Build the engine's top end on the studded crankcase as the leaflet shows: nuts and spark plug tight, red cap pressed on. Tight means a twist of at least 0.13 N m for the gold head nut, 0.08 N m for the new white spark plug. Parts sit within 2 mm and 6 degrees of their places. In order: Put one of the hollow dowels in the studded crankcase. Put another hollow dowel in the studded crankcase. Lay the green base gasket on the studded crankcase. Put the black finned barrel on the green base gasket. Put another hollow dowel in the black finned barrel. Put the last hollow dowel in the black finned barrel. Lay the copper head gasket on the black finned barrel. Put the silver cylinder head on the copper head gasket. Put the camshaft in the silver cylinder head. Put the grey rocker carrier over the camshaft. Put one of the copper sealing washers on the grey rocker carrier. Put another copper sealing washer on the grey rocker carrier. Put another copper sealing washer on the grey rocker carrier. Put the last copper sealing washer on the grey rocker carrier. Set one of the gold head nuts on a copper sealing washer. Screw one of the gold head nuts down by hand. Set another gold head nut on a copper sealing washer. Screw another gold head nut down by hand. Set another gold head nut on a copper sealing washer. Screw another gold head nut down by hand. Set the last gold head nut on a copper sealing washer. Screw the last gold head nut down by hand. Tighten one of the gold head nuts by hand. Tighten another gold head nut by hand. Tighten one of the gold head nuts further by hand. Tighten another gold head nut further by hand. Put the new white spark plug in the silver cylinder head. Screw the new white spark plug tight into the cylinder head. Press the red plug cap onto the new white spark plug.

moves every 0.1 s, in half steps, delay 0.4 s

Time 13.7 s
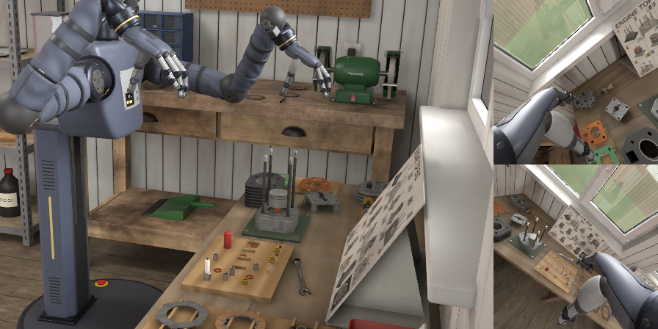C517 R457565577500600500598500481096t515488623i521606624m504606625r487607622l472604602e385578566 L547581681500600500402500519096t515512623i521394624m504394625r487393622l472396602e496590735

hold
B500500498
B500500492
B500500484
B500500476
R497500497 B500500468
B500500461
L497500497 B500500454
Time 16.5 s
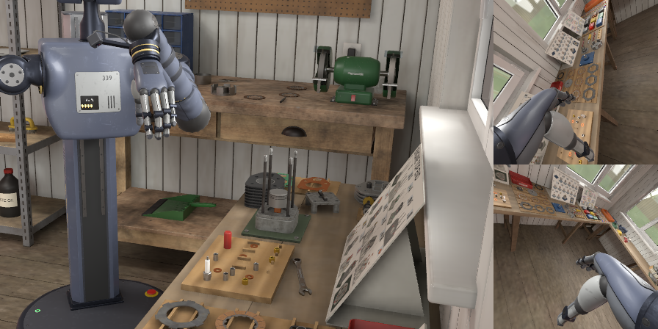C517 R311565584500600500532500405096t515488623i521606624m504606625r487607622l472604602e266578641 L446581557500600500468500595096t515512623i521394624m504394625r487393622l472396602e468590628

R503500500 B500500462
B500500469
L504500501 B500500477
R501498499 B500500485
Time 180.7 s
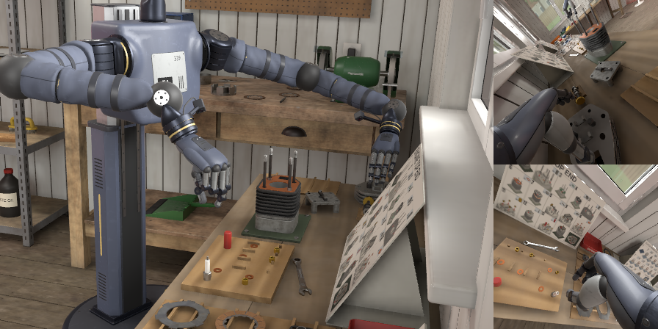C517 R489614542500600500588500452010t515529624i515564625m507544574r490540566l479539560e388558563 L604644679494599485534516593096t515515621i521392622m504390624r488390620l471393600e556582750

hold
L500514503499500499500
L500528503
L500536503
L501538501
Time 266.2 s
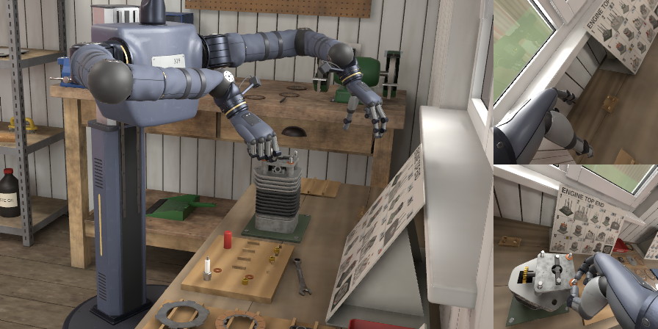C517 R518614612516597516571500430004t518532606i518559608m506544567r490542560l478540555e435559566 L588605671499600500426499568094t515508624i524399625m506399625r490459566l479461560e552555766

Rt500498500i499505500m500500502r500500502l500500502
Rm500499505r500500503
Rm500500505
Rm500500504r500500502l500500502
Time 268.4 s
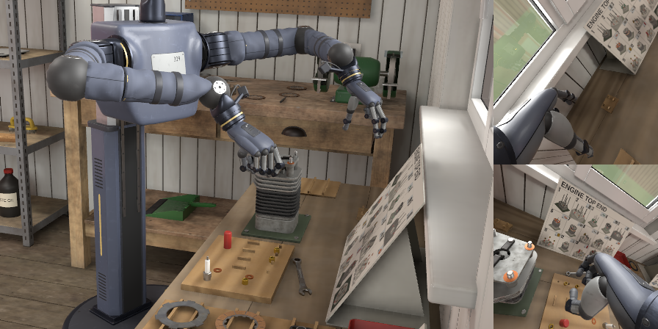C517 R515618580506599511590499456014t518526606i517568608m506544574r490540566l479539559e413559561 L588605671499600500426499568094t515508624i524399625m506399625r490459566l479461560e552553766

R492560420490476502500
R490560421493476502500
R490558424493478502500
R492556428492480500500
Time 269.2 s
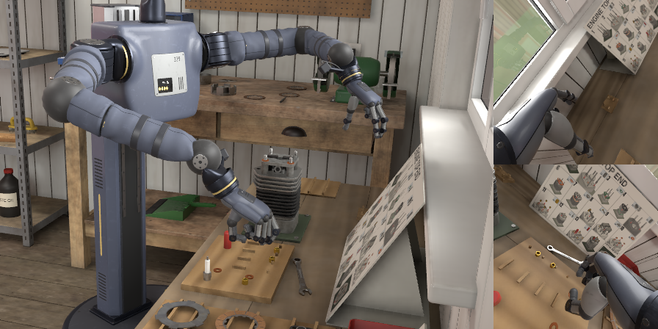C517 R511645545501600502599499488014t518526606i517568608m506544574r490540566l479539559e413571562 L588605671499600500426499568094t515508624i524399625m506399625r490459566l479461560e552553766

hold
hold
hold
R499510499
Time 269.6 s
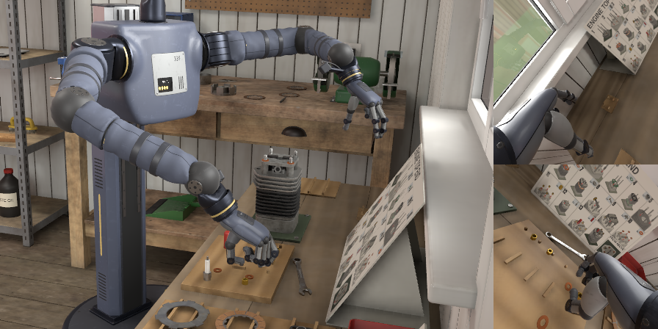C517 R511651541500600500600500492014t518526606i517568608m506544574r490540566l479539559e416575563 L588605671499600500426499568094t515508624i524399625m506399625r490459566l479461560e552553766

R497520497500498500500
R499524499
R499522499
R500520500
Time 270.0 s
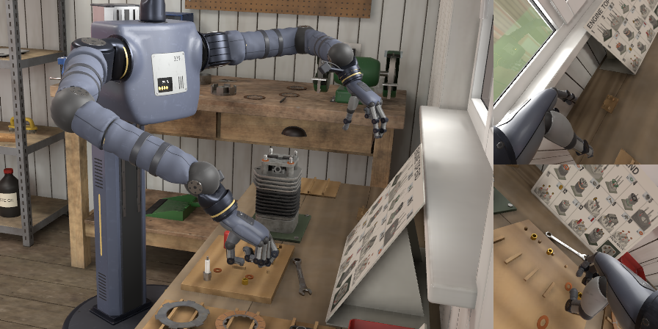C517 R511652541500600500600500492014t518526606i517568608m506544574r490540566l479539559e416575563 L588605671499600500426499568094t515508624i524399625m506399625r490459566l479461560e552553766

R500516500
R499510501
hold
R497502500500500500500
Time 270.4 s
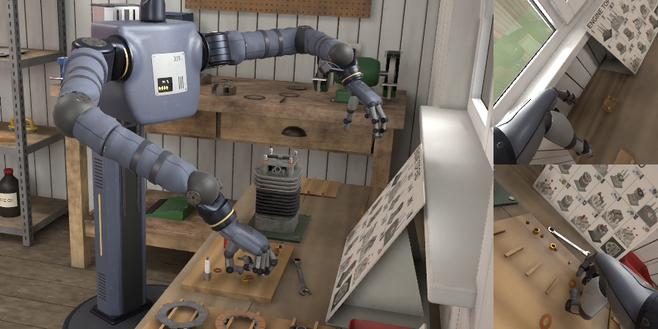C517 R510657541500600500600500493014t518526606i517568608m506544574r490540566l479539559e417578564 L588605671499600500426499568094t515508624i524399625m506399625r490459566l479461560e552553766

hold
Rt500504500i500496500
Rt500505500i500495500
hold
R500502500i501495500
hold
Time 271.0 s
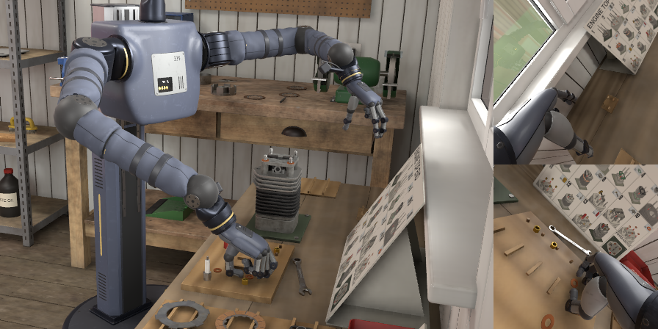C517 R510658541501600500600499492014t518526606i517568608m506544574r490540566l479539559e417579564 L588605671499600500426499568094t515508624i524399625m506399625r490459566l479461560e552553766

Rt500501500
Rt500502500
Ri500501500
Rt500500499i500498499m500500499r500500499
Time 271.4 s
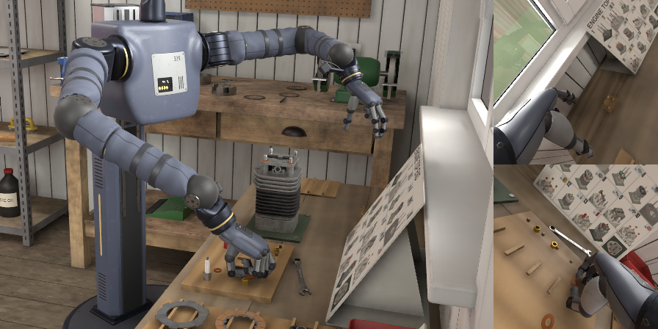C517 R510658541500600500600500492007t518531606i518562607m506544574r490540566l479539559e417579564 L588605671499600500426499568094t515508624i524399625m506399625r490459566l479461560e552553766

Rt500501499i500496499m500500497r500500497l500500497
hold
Rt500503499m500500497r500500497
Rm500500497r500500497l501501498
Ri501496499m500500497r500500497l501501498
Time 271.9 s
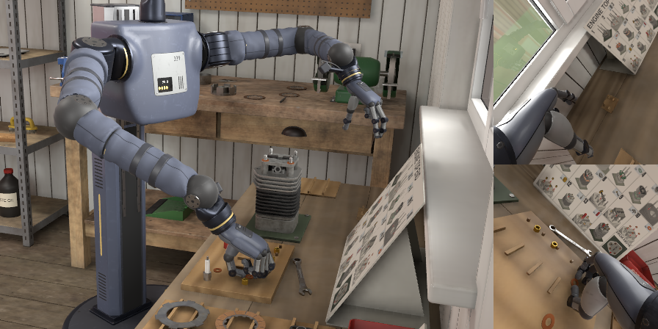C517 R510658541500600500600500493005t517532606i518560607m506544573r490540565l479539559e417579564 L588605671499600500426499568094t515508624i524399625m506399625r490459566l479461560e552553766

R499492499m500500497r500500497l500501498
R499482499
R500474500m500500497r500501498l500500498
R501474501
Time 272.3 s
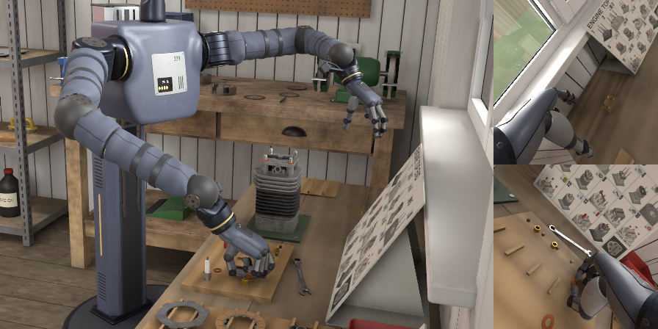C517 R510658541500600500600500493005t517532606i518560607m506544569r490540561l479540555e417579564 L588605671499600500426499568094t515508624i524399625m506399625r490459566l479461560e552553766

R501484501
Rm500501498r499501499l500501499
hold
hold
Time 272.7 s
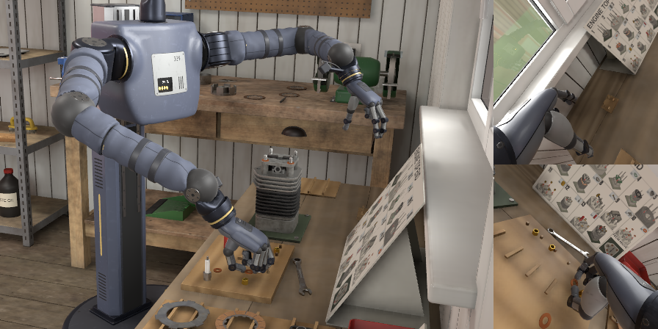C517 R510653541500600500600500492005t517532606i519560608m506544566r490541559l479540553e415576563 L588605671499600500426499568094t515508624i524399625m506399625r490459566l479461560e552553766

R500482500
R500462506
R501440520500498500500e485462492
R505428537500494500500e485454492
R510430560500490500500
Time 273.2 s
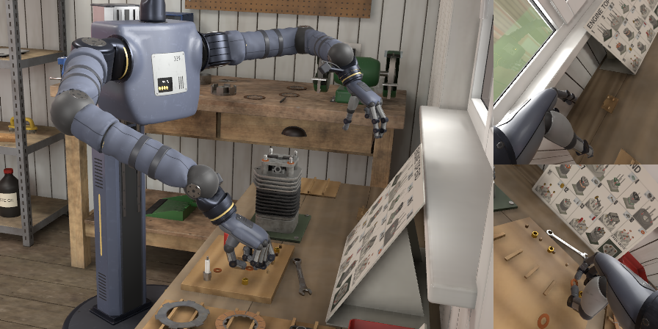C517 R510652541500600500600500493005t517532606i518560608m506545564r490542558l478541552e415575563 L588605671499600500426499568094t515508624i524399625m506399625r490459566l479461560e552553766

R511442580500488500500
R513448587500488500500
R512448589501488501500
R512448589501488501500e510470498
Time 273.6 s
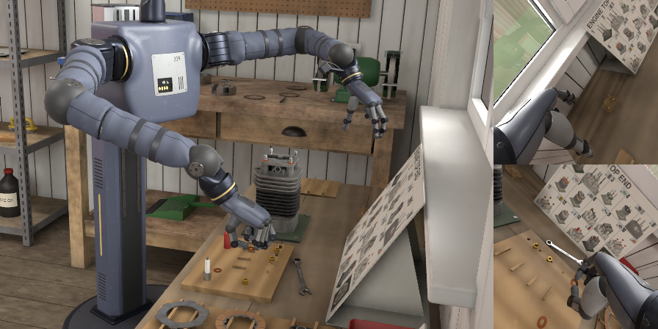C517 R511639547501600500600499495005t517532606i518560608m506545564r490542558l478541552e412567561 L588605671499600500426499568094t515508624i524399625m506399625r490459566l479461560e552553766

R515450588500486500500e513470501
R515450588500486500500e517474502
R513448590501488501500t500502499r500501500e524476503
R512448589501488501500i500496497m500500501e530472506
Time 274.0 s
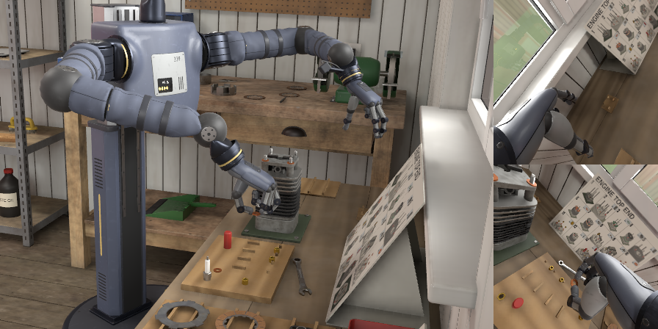C517 R514627566501600500600499505005t517532606i518560608m506545564r490542558l478541552e412561561 L588605671499600500426499568094t515508624i524399625m506399625r490459566l479461560e552553766

R513450590500486500500t501502499
R513454590500486500500
R515458591501488501500t500501499i500497499m500500501r500500501l500499501
R515470597501486501500m500499502r500499501
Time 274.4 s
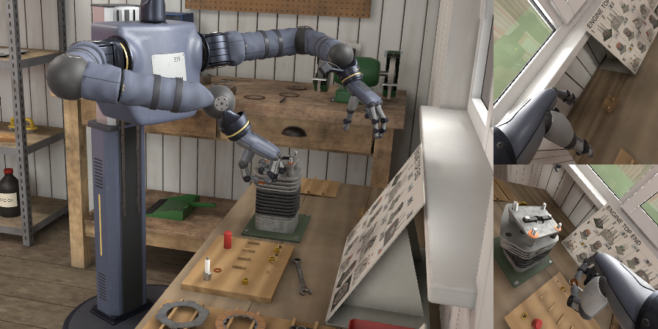C517 R517615586500600500599500515005t517532606i518560608m506545564r490542558l478541552e417554562 L588605671499600500426499568094t515508624i524399625m506399625r490459566l479461560e552553766

R515482600500486500500r500499502l501499502e555480517
R515492594501486499500m500499502e553484518
R513502584503488500500
R507516555501492501500
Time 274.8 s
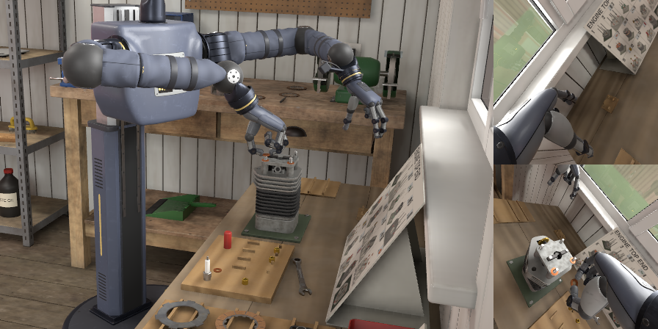C517 R520606607500600500597500525005t518532607i518560608m506545565r490542558l478541553e427550564 L588605671499600500426499568094t515508624i524399625m506399625r490459566l479461560e552553766

R503524524500496500500
R499518507
hold
R500500500
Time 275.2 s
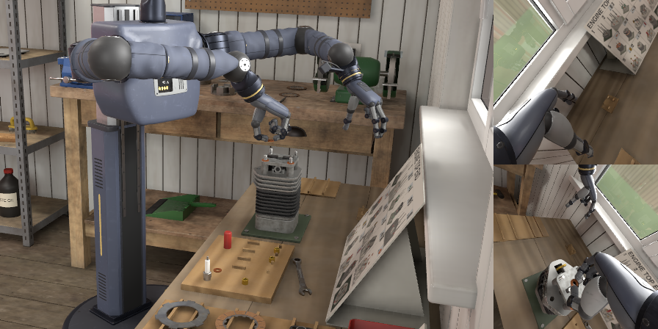C517 R523605626500600500594500534005t518532607i518560608m506543567r490541560l479540554e438548568 L588605671499600500426499568094t515508624i524399625m506399625r490459566l479461560e552553766

hold
hold
hold
R500508500
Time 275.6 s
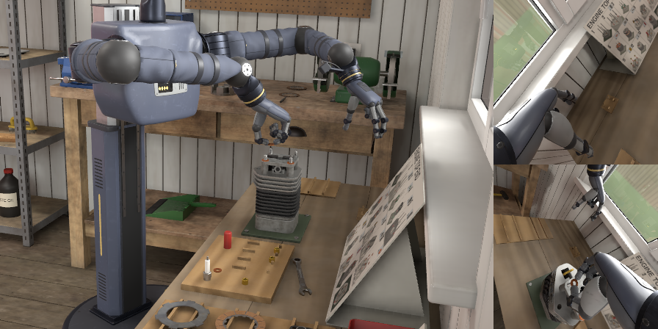C517 R523608628500600500594500535005t518532607i518560608m506543567r490541560l479540554e439550568 L588605671499600500426499568094t515508624i524399625m506399625r490459566l479461560e552553766

R500516500
R500520500
R500518500
R500518500
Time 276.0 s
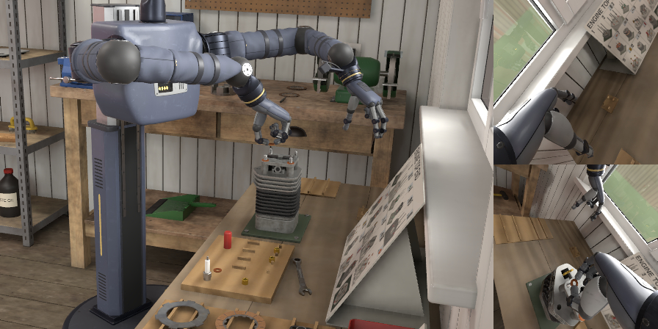C517 R523608628500600500594500535005t518532607i518560608m506543567r490541560l479540554e439550568 L588605671499600500426499568094t515508624i524399625m506399625r490459566l479461560e552553766

R500516500
hold
R500502500
hold
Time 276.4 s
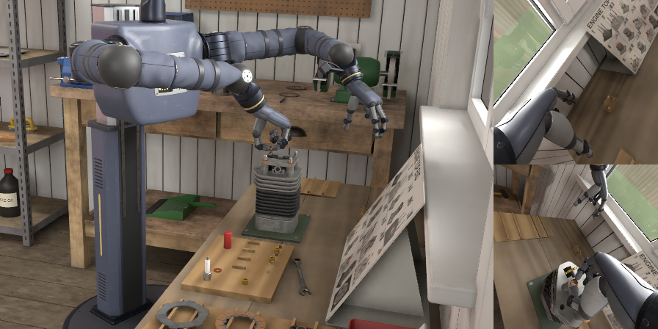C517 R523613628500600500594500535005t518532607i518560608m506543567r490541560l479540554e439552568 L588605671499600500426499568094t515508624i524399625m506399625r490459566l479461560e552553766

hold
Ri501498499
Rt500500499i500499500
Rt500499500i500501500
Rt500497501i499502500
Rt500496501i499504500
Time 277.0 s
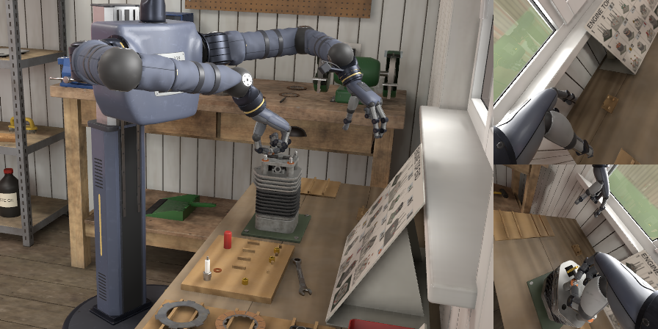C517 R523614628500600500594500535005t518532607i518560608m506543567r490541560l479540554e439553568 L588605671499600500426499568094t515508624i524399625m506399625r490459566l479461560e552553766

Rt500497500i500505500m500500503r500500502l500500502
Rm500500505r500498503l500499504
Rm500500505r500498503l500499504
Ri500501500r500499503
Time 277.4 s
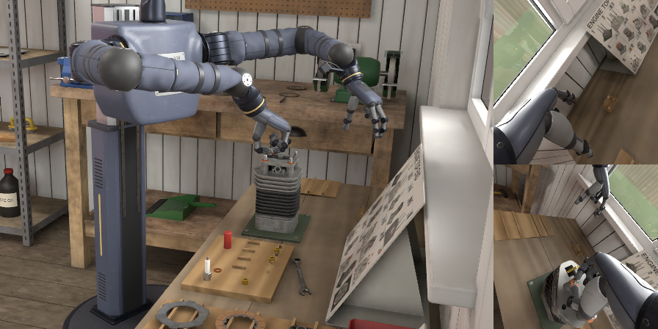C517 R523614628500600500594500535007t518530607i518561608m506543568r490541560l479540554e439553568 L588605671499600500426499568094t515508624i524399625m506399625r490459566l479461560e552553766

Rm500500502l500500502
Rr500500502
Rr500500502
hold
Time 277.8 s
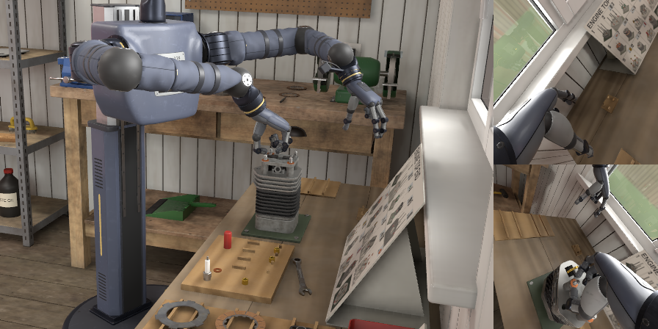C517 R523614628500600500594500535011t518528607i518566608m506543573r490540564l478539558e439553568 L588605671499600500426499568094t515508624i524399625m506399625r490459566l479461560e552553766

R499498499t499498500i499502500
R497484500
R497466497
R492460479499504499500e480472495
R484462456496508499500
R474468431496512499500
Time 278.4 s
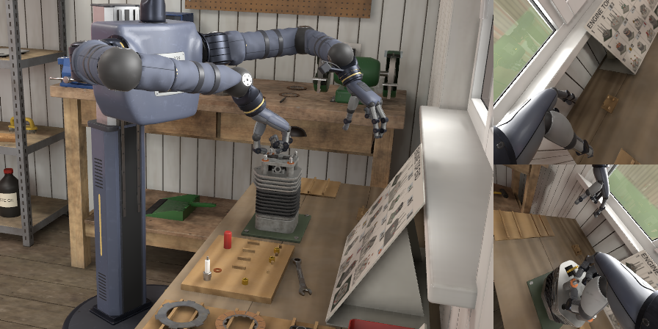C517 R523613628500600500594500535014t517527607i517567608m506543574r490540566l478539560e439552568 L588605671499600500426499568094t515508624i524399625m506399625r490459566l479461560e552553766

R466478413496514499500
R462500404494516500500
R464524406494516500500e433510485
R467544414494514500500e438516488
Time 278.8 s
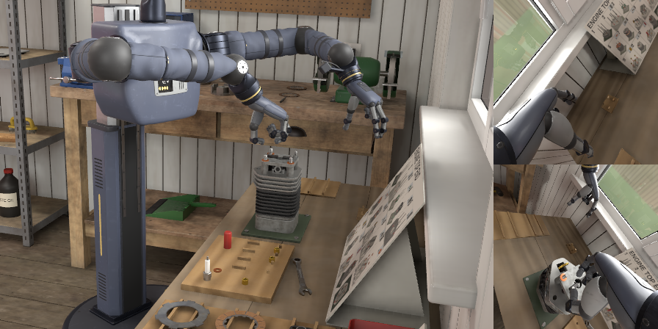C517 R520604619501600498596499529015t517526607i517568608m506543574r490540566l478539560e431548566 L589605671499600500426499568094t515508624i524399625m506399625r490459566l479461560e552553766

R470556419494514500500e447528490
R470562419494514500500e453532493
R470562419494514500500e456526495
R472562421496514499500e462524498
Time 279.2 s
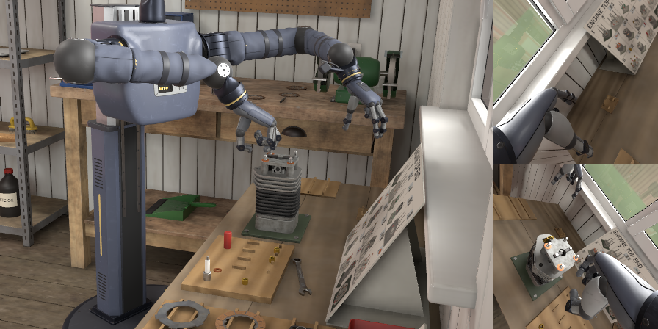C517 R512609598501600494598500518015t517526607i517568608m506543574r490540566l478539560e416550562 L588605671499600500426499568094t515508624i524399625m506399625r490459566l479461560e552553766

R470562419494514500500
R469562421493512499500
R470562422493512499500
R472560421494514500500
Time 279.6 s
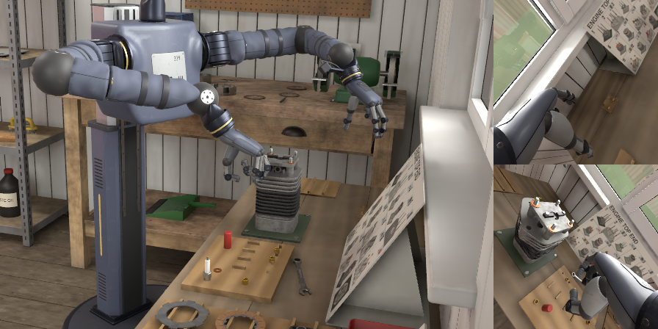C517 R505622580500600490600500507015t517526607i517568608m506543574r490540566l478539560e406557561 L588605671499600500426499568094t515508624i524399625m506399625r490459566l479461560e552553766

R470560422496514499500
R472560426496512499500
R475556435494512500500e496518502
R484548458e506512500
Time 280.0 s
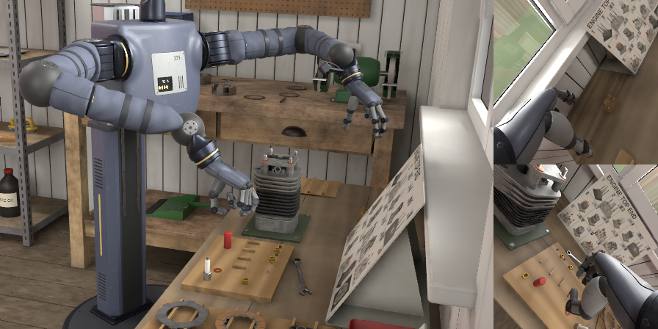C517 R499636562499599486600501497015t517526607i517568608m506543574r490540566l478539560e400562561 L588605671499600500426499568094t515508624i524399625m506399625r490459566l479461560e552553766

R493536481499502499500
R500518494
hold
hold
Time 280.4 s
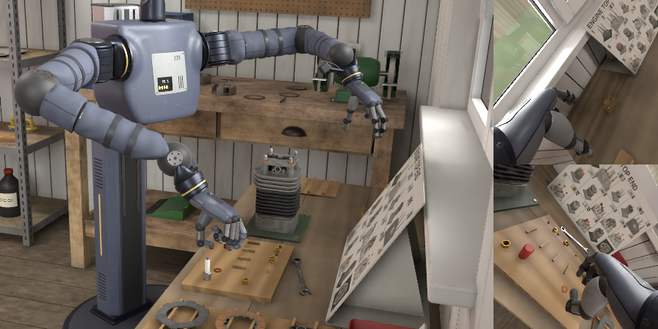C517 R493649548498599483599500489015t517526607i517568608m506543574r490540566l478539560e398566561 L588605671499600500426499568094t515508624i524399625m506399625r490459566l479461560e552553766

hold
R499510499500502500500
R499520499
R499522499
